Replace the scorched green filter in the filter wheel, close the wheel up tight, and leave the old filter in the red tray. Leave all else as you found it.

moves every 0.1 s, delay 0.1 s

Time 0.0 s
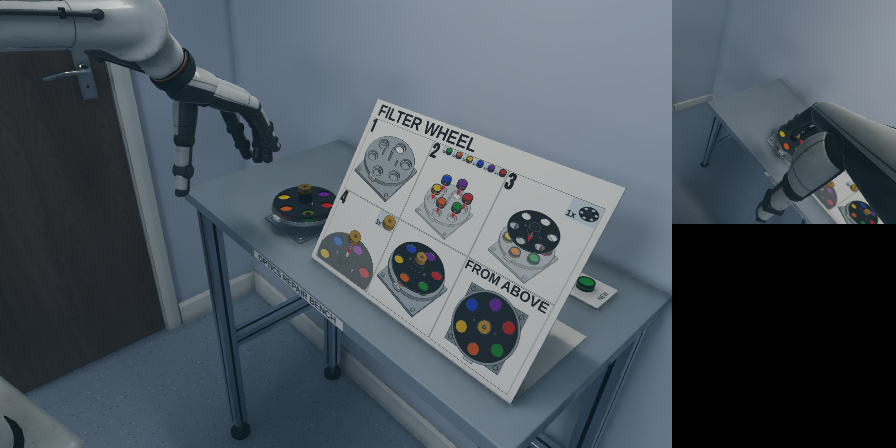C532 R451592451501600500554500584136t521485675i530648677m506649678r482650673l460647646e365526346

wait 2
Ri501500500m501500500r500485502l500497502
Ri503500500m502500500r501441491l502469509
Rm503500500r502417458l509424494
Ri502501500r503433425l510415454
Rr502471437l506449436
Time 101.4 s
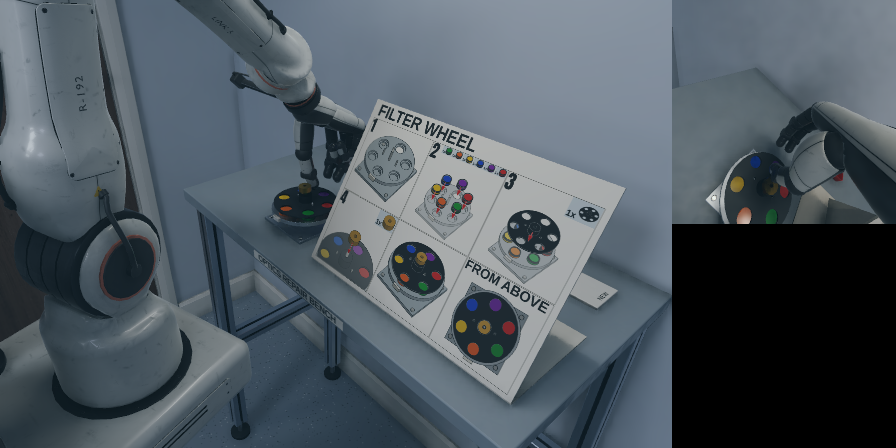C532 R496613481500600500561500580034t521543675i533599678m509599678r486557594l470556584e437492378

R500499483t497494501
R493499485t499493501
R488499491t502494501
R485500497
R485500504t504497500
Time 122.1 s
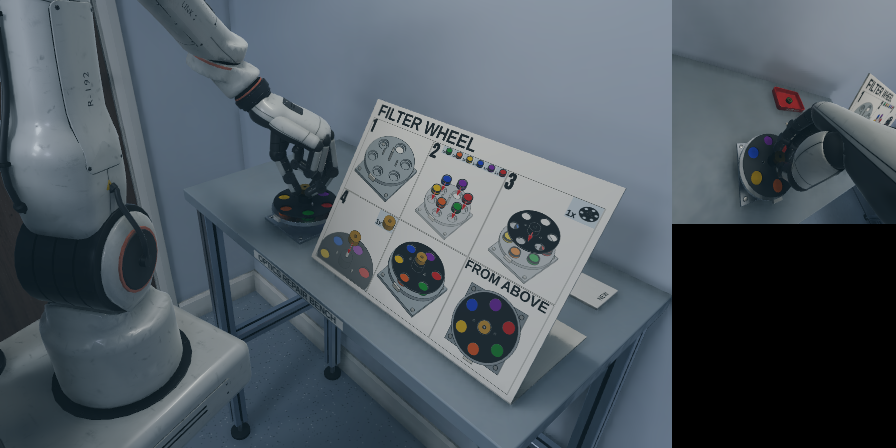C532 R486612473500600500600500500008t514551675i534585678m508578676r486561579l469560572e435493383

hold
Rt518530488i496480492
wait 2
Rt510517495i498488496m500495498
R500498500t501502500i500499500m500499500
Rt500499500i500501500m500501500
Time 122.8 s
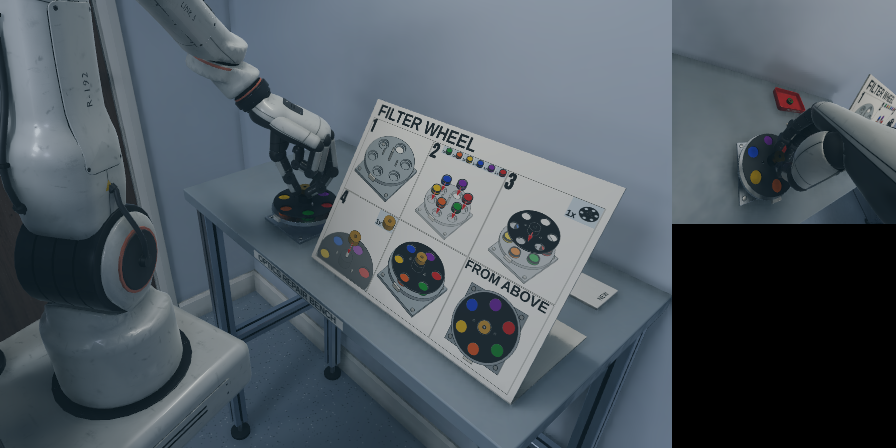C532 R486612473500600501600499505010t515550675i535586678m508578677r486561579l469560572e435493381

R500498500t500499500i499502500m500501500
R500498500t501499499i499502499m500502499
R500496500t501498500i500502500m500502500
R500488499t503492500i500508500m500512500r500499502l500499502
R500478499t506484501i500512500m500520500r500497508l501497507
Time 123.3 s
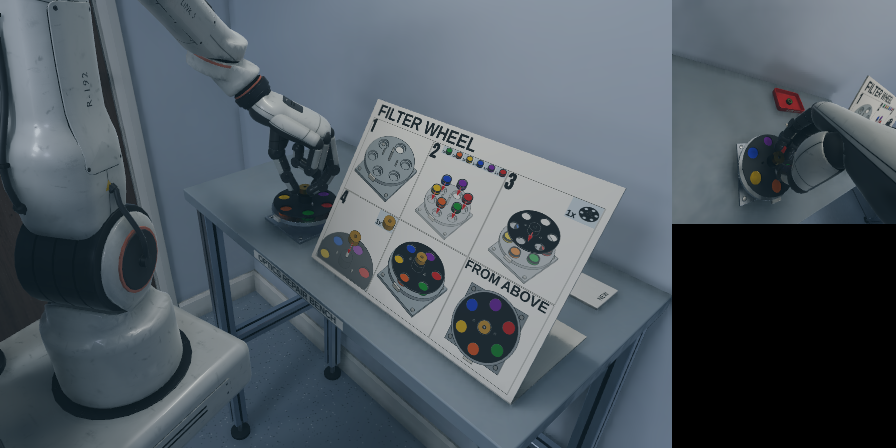C532 R486608473500600501600500505026t517543675i534594678m508588677r486560581l469559574e435493379

R499465498t505482501i500515500m501522501r500498505l500498505
R497455496t503486501i500513500m501515501r500496506l501498507
R490449491i500506500r500497505l500500504
R483451485
R480462483r500500503l501500502
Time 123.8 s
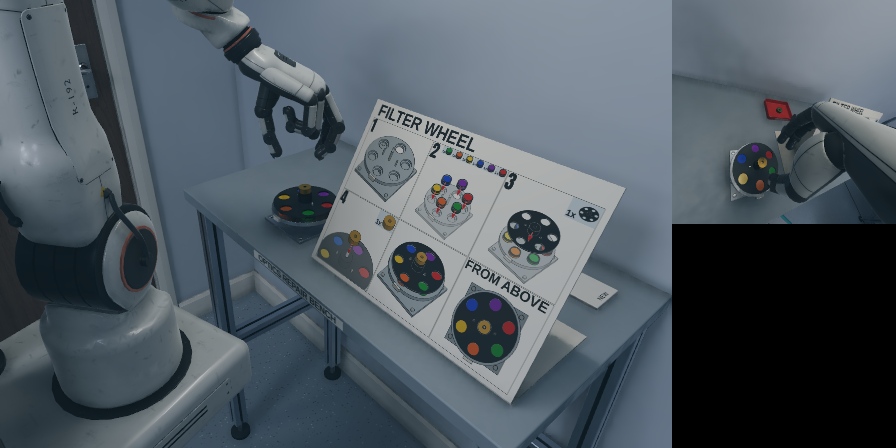C532 R482587469501600501600499504059t521526676i534607678m509607678r486556590l469557582e432492365

R481475484r500501502
R489489490r500501502
R496497496r500501502l500499501
Rl500499501
Rl500499501
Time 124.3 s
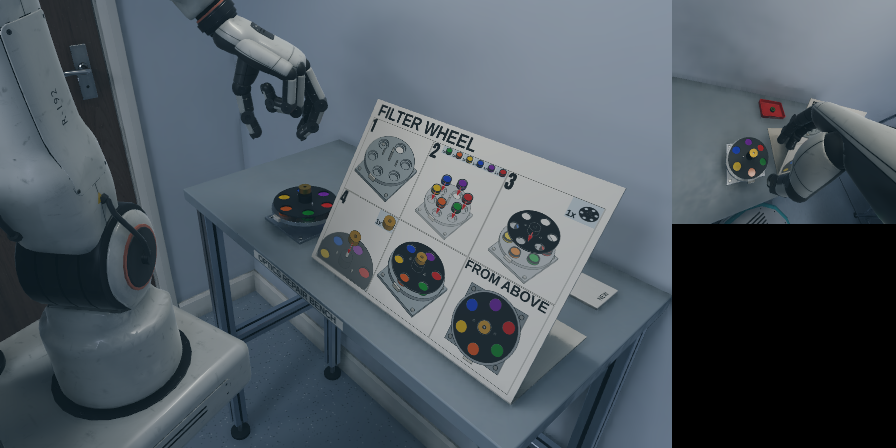C532 R476580465501600501600499505060t521526676i534607678m509607678r486557593l469556584e431493358

hold
hold
hold
hold
hold
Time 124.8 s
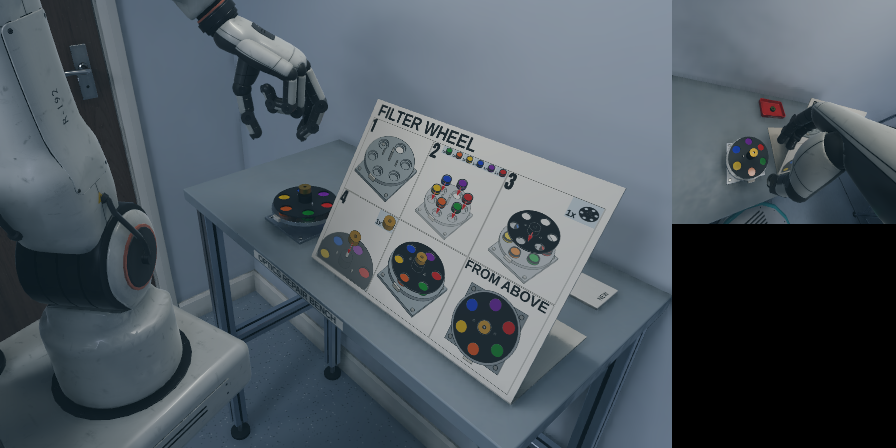C532 R476580465500600501600500505060t521526676i534607678m509607678r486557593l469555584e431493358

hold
hold
hold
hold
hold
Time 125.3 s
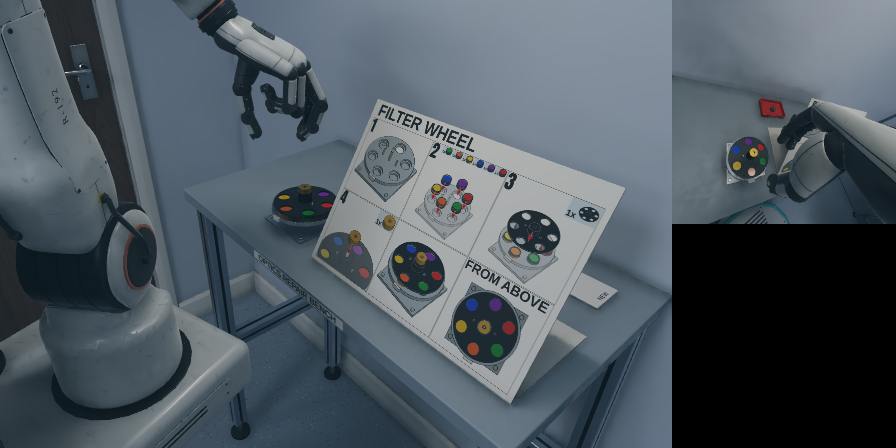C532 R476580465500600501600500505060t521526676i534607678m509607678r486557593l469555584e431493358

done
